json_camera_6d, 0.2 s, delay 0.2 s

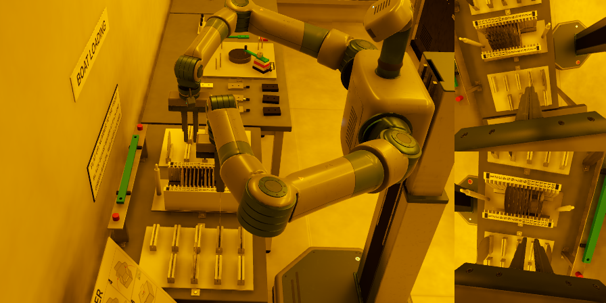R -120 -46 1683, -2 77 63, -100 -3 1, 19. L -19 97 1420, -2 77 63, 100 3 0, 0. Base. Camera 1191, 2 -77 -63
{"right": {"position": [-0.120, -0.046, 1.683], "rotation": [-0.025, 0.632, -0.775, -0.999, -0.032, 0.006], "gripper": 0.019}, "left": {"position": [-0.019, 0.097, 1.420], "rotation": [0.024, -0.631, 0.775, 0.999, 0.033, -0.004], "gripper": 0.000}, "base": [0.000, 0.000, 0.000]}

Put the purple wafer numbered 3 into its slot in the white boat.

{"right": {"position": [-0.095, -0.107, 1.768], "rotation": [-0.025, 0.635, -0.772, -1.000, -0.028, 0.009], "gripper": 0.019}, "left": {"position": [-0.015, 0.029, 1.504], "rotation": [0.024, -0.634, 0.773, 0.999, 0.040, 0.002], "gripper": 0.000}, "base": [0.000, 0.000, 0.000]}
